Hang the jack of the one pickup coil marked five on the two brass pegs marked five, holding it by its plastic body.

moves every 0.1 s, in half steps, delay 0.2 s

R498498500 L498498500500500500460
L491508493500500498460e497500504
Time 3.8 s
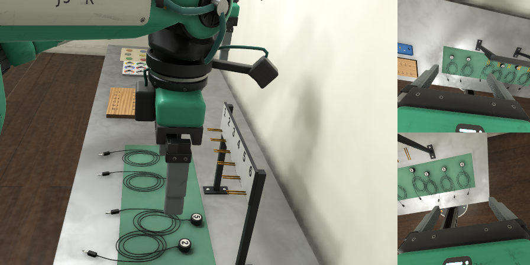C529 R499568345499600500515500401110e429507283 L519568487499600500515500401110e447552531

L479524481501498496460e486496514
L463544466503496492460e476492523
L449562452503494490463e466480527
L442572441503494490500e470484524
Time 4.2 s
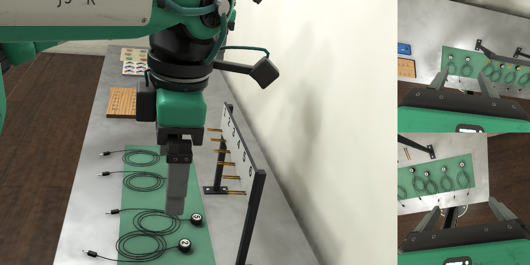C529 R499568345499600500515500401110e429507283 L517572485501600501516501401056e446552533

L439574438503494490500e483502518
L439574438501494490500e497518510
R498500500 L441574438501494492500e503522505
L441572438501494492500e510522498
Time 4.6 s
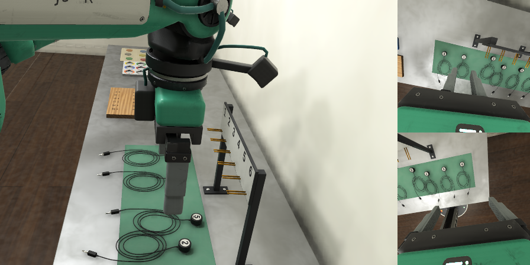C529 R499567345499600500515500401110e429507283 L505587472509599505520503402029e440549538

L439572438501494490500e516518490
L439572438501494490500
L439572438503494490500
L441574438503496490500
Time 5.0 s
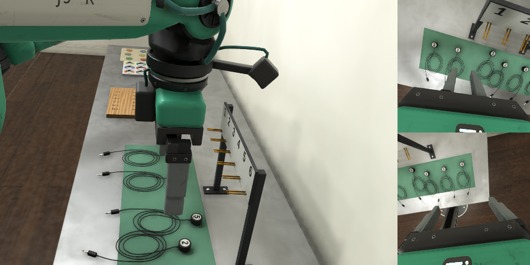C529 R499568345499600500515500401110e429507283 L493603459516599507525503403029e441553538

L441574438501496490500
L442574441501494490500
L442574443502494488500e547520446
L444578443502494488500
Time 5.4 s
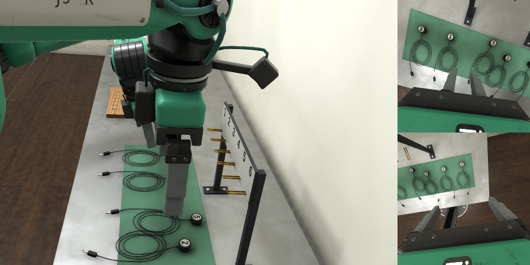C529 R499568345499600500515500401110e429507283 L481618446523597510529503404029e448558533

L446580445502492486500
L453576452502492486500
L461570462502492486500
L475558476502494488500
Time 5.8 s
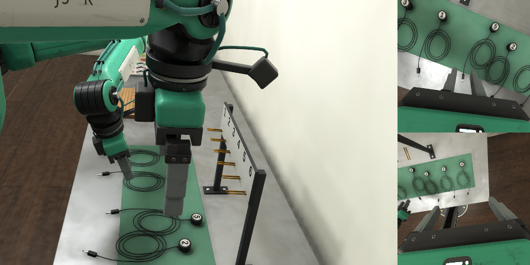C529 R499568345499600500515500401110e429507283 L470635434531594513534502406029e459563520

L486546488502496488500
L493528495501496492500
hold
L498500502
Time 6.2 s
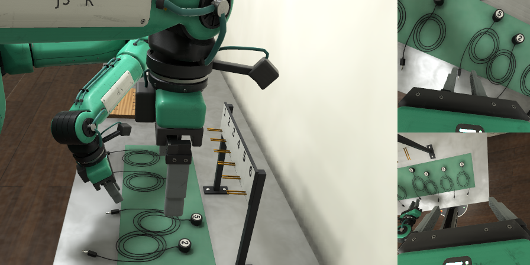C529 R499568344499600500515500401110e429507283 L466647430539591516538500408029e466572508

hold
hold
hold
hold
L497498504
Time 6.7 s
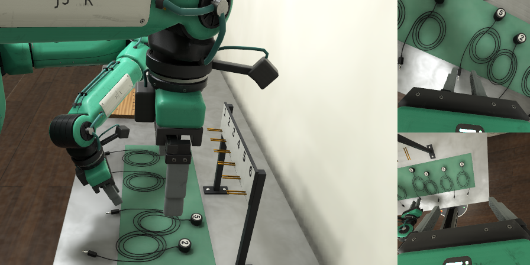C529 R499568344499600500515500401110e429507283 L466647429539591517539500408029e466574507

hold
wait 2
L491510505
L487524508e500510500
L489538508
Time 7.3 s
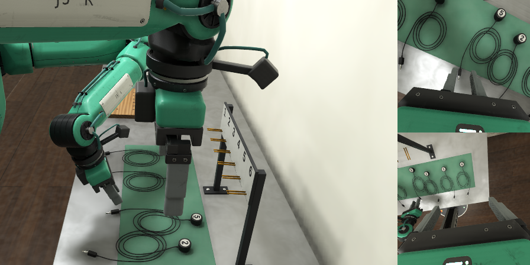C529 R499568344499600500515500401110e429507283 L466647430539591517539500408029e466574508

L493542507
L493540505
L496530501
L498522502
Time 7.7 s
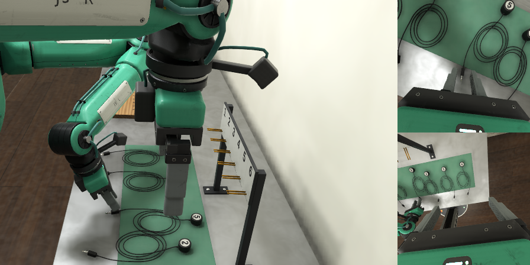C529 R499568344499600500515500401110e429507283 L464654431539591517539500408029e466578507

L498514502
L498506502
hold
hold
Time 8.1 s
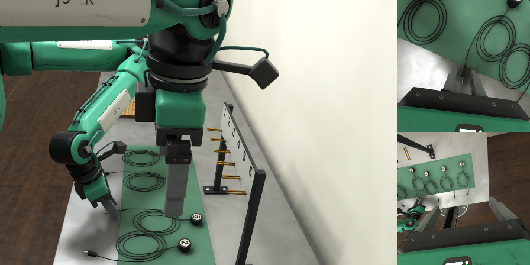C529 R499568344499600500515500401110e429507283 L464660431539591517539500408029e466582507

L498498502500500500470
hold
hold
hold
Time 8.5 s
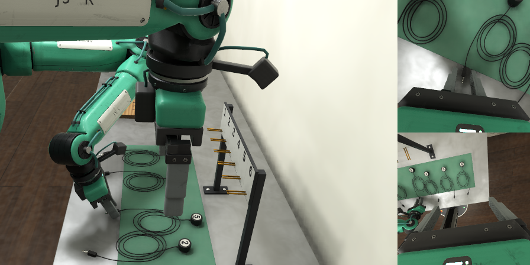C529 R499568344499600500515500401110e429507283 L464660431539591517539500408017e466582507

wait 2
L500482500500502498500
L500466500502506498500
Re506502503 L502456498509518497500e503454494
L507454497515532496500e506440489
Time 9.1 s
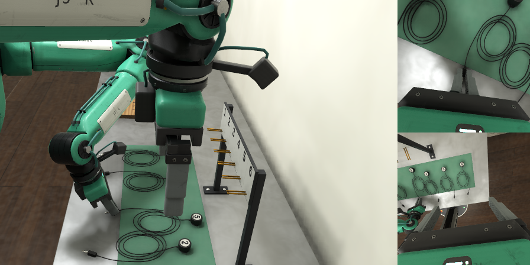C529 R499568344499600500515500401110e429507283 L464659431539590517538500408008e466581507

L513446494521542495500
L520436491525548496500
L526432488529550496500
L530428486529550494500
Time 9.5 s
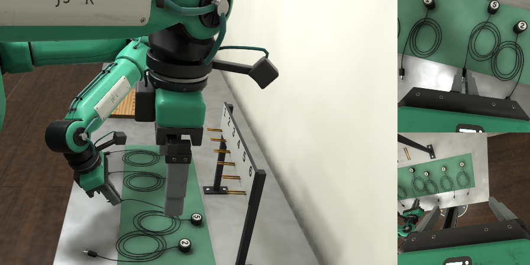C529 R499568344499600500515500401110e429506283 L466649430545588517519509402008e467570505

L535426483531548495500e489416478
L537424481531548495500e483416479
L541422480533548493500e480418483
L543420480533548493500e476424484
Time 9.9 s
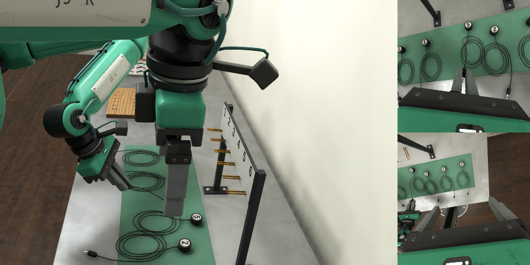C529 R499568344499600500515500401110e429507283 L472634427554583517484529406008e466553500

L545422481535546493500
R497498504 L546420479537544494500
L548420477537544494500
L548422477539544494500
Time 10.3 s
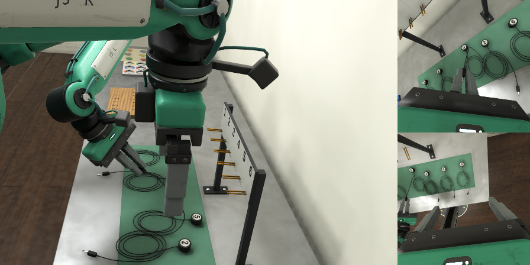C529 R499568344499600500515500401110e429507283 L482618423563576516456552426008e461537496

L548424479539542494500e472446484
L546426479541540494500e471446479
L546430479543540494500e473452478
L543434480544538492500
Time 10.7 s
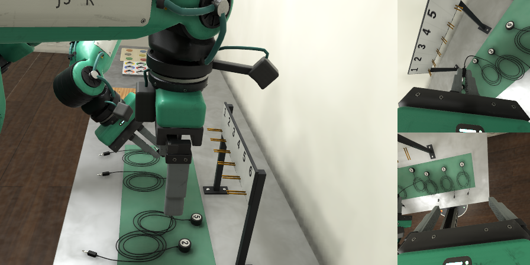C529 R499568345499600500515500401110e429507283 L492602418571569516441570460008e456525493

L543438480544538492500
L541444482546536493500
L537452483546536493500
L535458485548534493500
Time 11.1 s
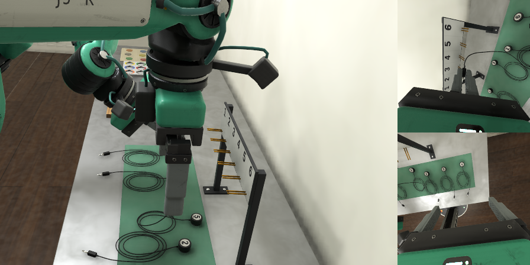C529 R499568345499600500515500401110e429507283 L502588413578560515439579502008e450515488

L533466485550532493500e484474469
L528474486550530493500e485476467
L524484487550530491500e489482468
L522492491550530493500e493486469
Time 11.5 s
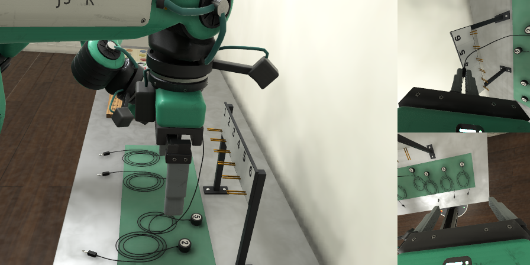C529 R499568345499600500515500401110e429507283 L510580409584551515448573543008e447510483

L519506493549528497500e495490467
L517514494550526504500
L511528496552524506500
L509538495551524508500
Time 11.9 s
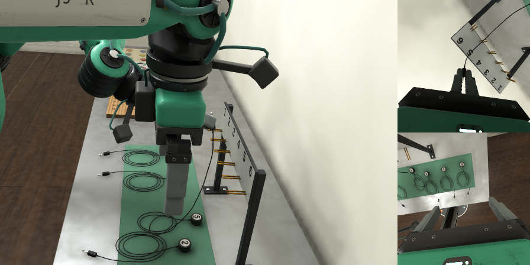C529 R499568345499600500515500401110e429507283 L516578406589543513463553576008e444506476

L507550497551524508500
L504558499549524507500
L500560502536518505500e514516460
L498558502520510503500
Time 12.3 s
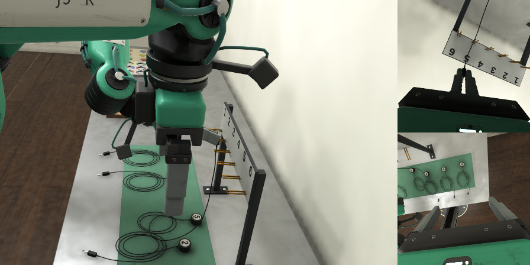C529 R499568345499600500515500401110e429507283 L518586405590542514477518596008e445506468

L498546502508504501500
L498536502e529532498
L498518502e523524508
hold
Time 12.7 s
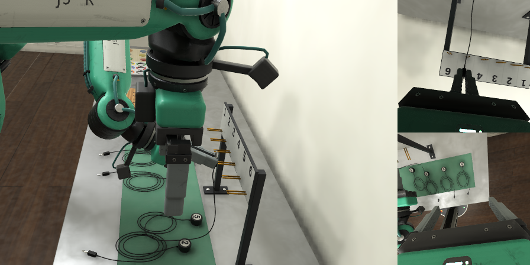C529 R499568345499600500515500401110e429507283 L519599405590542513485500599008e448510461

hold
L496498501
hold
hold
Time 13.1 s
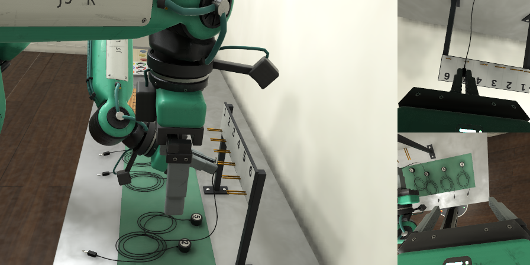C529 R499568345499600500515500401110e429507283 L519601405590542513485500599008e451513462

L503500509
L510502516
L516502515
L521500509
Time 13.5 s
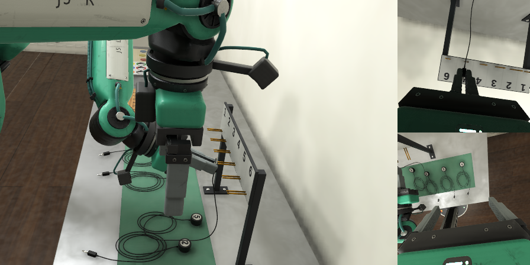C529 R499568345499600500515500401110e429507283 L519601406590542513485500599008e451513463

L525500506
L527500506
L529500506
L529500506e518524517
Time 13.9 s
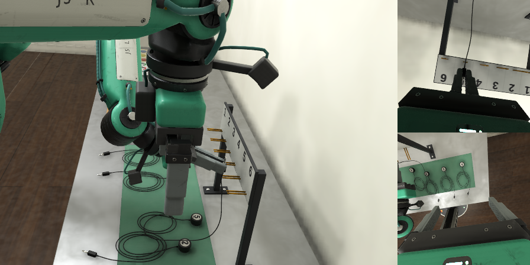C529 R499568345499600500515500401110e429507283 L525602407590542513485500599008e452514464

L523502506e523530522
L513504506e519528521
L506502503e513518510
hold
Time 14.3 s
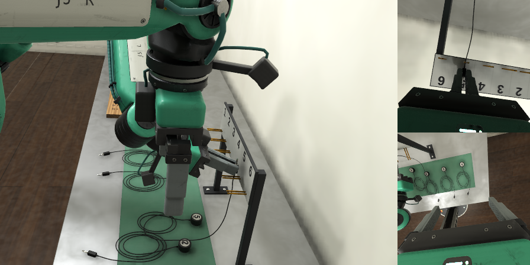C529 R499568345499600500515500401110e429507283 L531603408590542513485500599008e455518467

hold
hold
L497500504
L497504504
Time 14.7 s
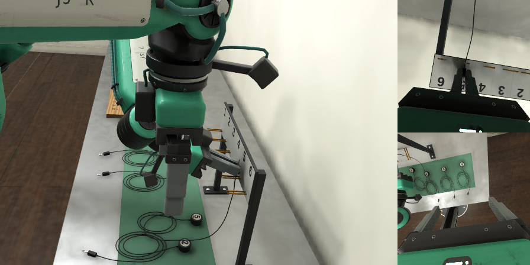C529 R499568345499600500515500401110e429507283 L531603408590542513485500599008e457520469

L497508504
L498510502
L498506502
hold
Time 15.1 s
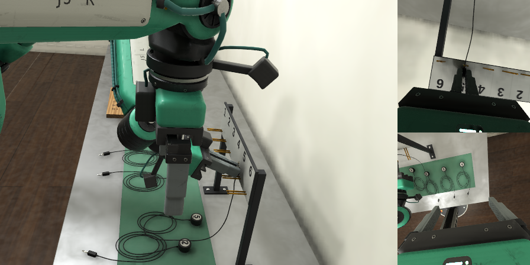C529 R499568345499600500515500401110e429507283 L531605409590542513485500599008e457521469

hold
hold
hold
L498498502500500500522
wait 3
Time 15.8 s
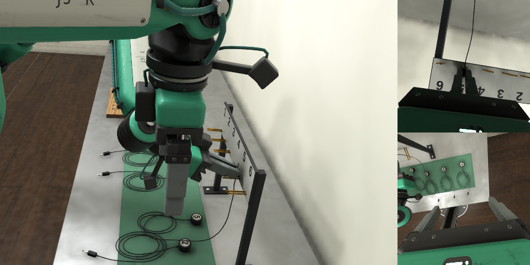C529 R499568345499600500515500401110e429507283 L531605408590542513485500599016e458522468

L490496500
L476494498
L456488495
L434482494
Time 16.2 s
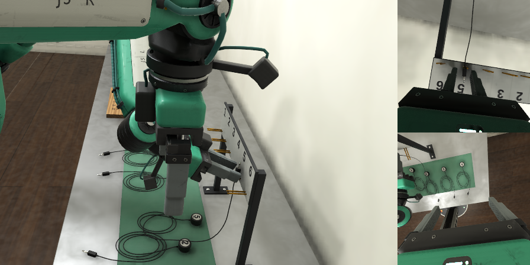C529 R499568345499600500515500401110e429507283 L531605408590542513485500599030e457521468

L420480492
L417480489e478472487
L429482491e480476485
L446486494
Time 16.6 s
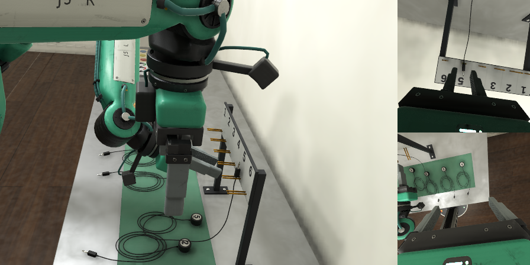C529 R499568345499600500515500401110e429507283 L519602407590542513486500599030e454517468

L468492497
hold
L496498501
hold
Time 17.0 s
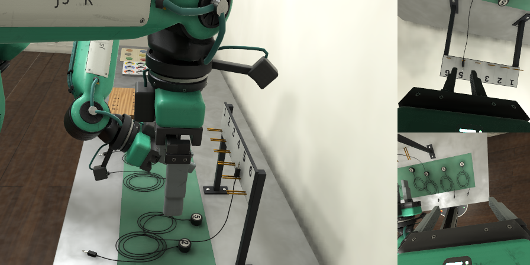C529 R499568344499600500515500401110e429507283 L507600405590542513485500599030e451513466

hold
hold
hold
hold
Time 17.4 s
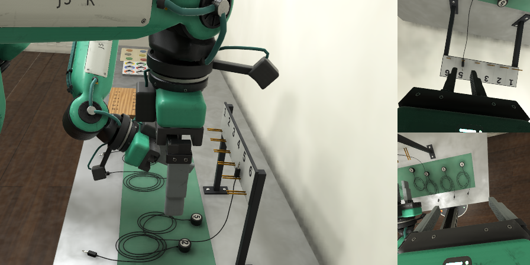C529 R499568345499600500515500401110e429507283 L507600405590542513485500599030e451513466

hold
hold
hold
hold
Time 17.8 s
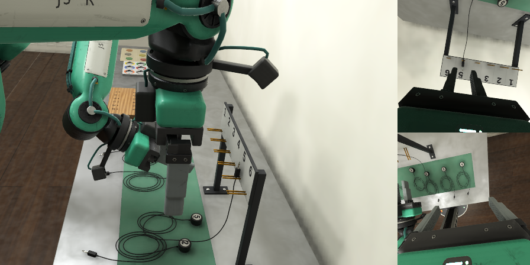C529 R499568345499600500515500401110e429507283 L507600405590542513485500599030e451513466

done
